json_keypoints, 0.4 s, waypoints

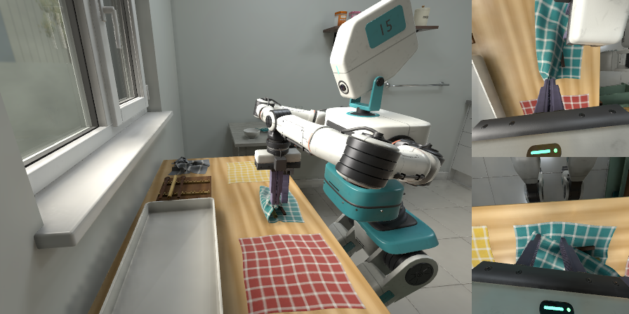R 316 -29 14, 0 0 -100, 19 98 0, 48. L 385 109 79, 0 -4 -100, -100 -1 0, 2. Base. Camera 561 803 485, -7 -94 -34, -100 8 -1
{"right": {"points": [315.8, -28.8, 134.1, 309.1, -62.6, 14.1, 322.1, 4.5, 14.0]}, "left": {"points": [384.2, 113.7, 199.2, 373.6, 109.1, 79.3, 395.4, 109.4, 79.3]}, "base": [0.0, 0.0, 0.000]}

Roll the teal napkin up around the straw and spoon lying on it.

{"right": {"points": [316.0, -28.6, 131.6, 309.9, -59.5, 11.6, 321.7, 1.7, 11.5]}, "left": {"points": [384.1, 113.5, 199.2, 373.1, 109.0, 79.3, 395.9, 109.3, 79.3]}}
